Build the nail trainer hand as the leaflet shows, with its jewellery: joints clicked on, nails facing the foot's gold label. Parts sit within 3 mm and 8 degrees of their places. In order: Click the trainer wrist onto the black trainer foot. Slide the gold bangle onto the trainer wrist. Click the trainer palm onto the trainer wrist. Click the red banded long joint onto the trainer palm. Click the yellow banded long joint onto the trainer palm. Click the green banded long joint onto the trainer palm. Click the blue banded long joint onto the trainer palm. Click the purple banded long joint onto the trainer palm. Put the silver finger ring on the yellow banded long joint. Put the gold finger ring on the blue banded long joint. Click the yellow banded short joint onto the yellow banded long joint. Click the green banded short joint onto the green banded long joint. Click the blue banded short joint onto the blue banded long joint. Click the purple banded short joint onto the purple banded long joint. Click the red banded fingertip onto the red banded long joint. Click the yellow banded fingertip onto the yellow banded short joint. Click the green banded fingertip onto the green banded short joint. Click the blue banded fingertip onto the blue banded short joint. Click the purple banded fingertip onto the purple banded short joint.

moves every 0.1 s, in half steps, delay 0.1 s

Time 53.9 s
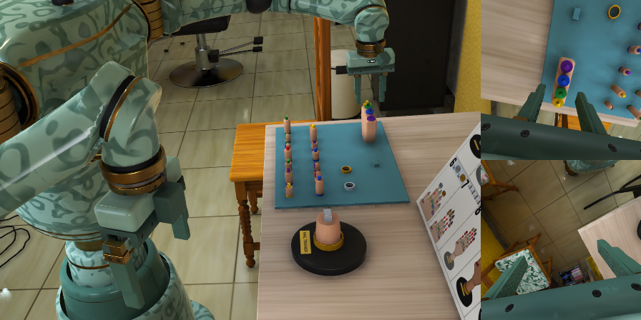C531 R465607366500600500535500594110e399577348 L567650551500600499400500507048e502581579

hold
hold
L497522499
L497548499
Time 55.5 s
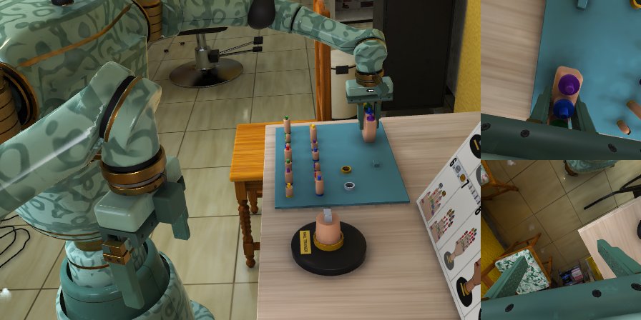C531 R465607366500600500535500594110e399577348 L567669551500600500400500506028e503590575

L500496500
L497482499
L495466494
L486454473
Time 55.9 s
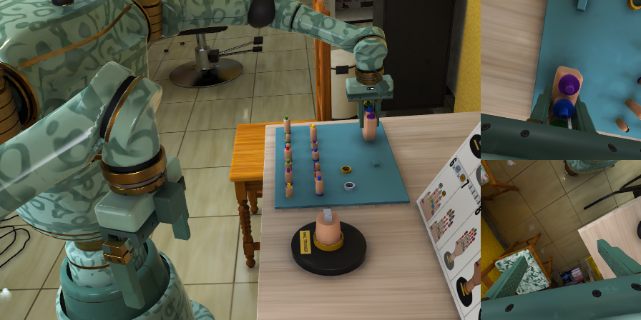C531 R465607366500600500535500594110e399577348 L567666550500600500400500506028e503589575

L477452451
L470454432
L465458419
L462464414
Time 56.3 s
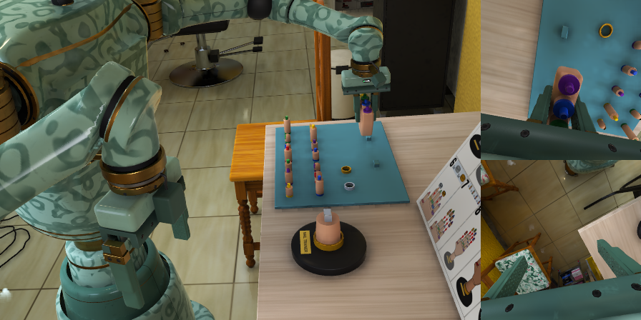C531 R465607366500600500535500594110e399577348 L562657538500600500400500506028e503584577

L459468413
L459470411
L460474410
L460476410
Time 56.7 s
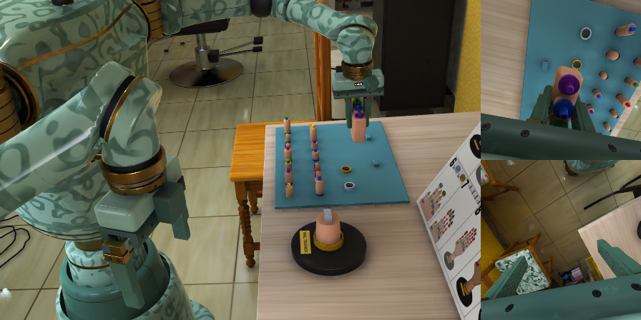C531 R465607366500600500535500594110e399577348 L553650519500600500400500506028e506581572

L459478411
L459480411
L459480411
L459482408497500499500
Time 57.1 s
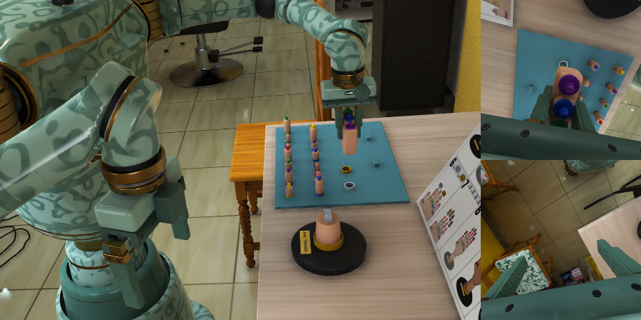C531 R465607366500600500535500594110e399577348 L544646499500600501400500506028e510580562

L459486408
L458488409
L458490409
L458494409
